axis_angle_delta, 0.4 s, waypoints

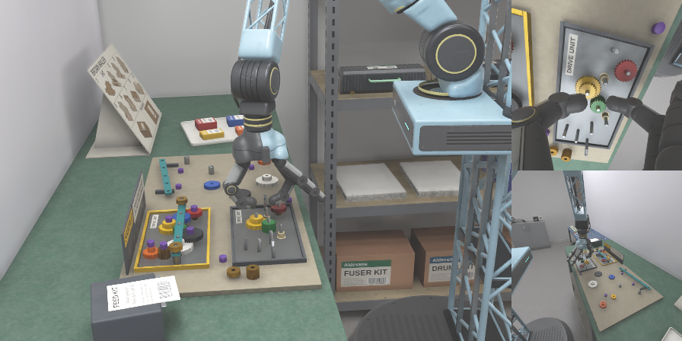R 499 281 64, -2 0 -100, -96 -30 2, 25, tips 0 -25 158, 30 118 163, 0 24 161, -30 125 157. Base. Camera 406 1512 639, 8 -92 -37, -100 -7 -3

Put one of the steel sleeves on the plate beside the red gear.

position: 7.6 -14.7 1.2; rotation: -0.02 -0.01 -1.00 13.1; gripper: 2.6; thumb: 0.0 0.0 0.0; index: 0.0 0.6 -0.6; middle: 0.0 0.0 0.0; ring: 0.0 0.0 0.0
base: 0.0 0.0 0.0
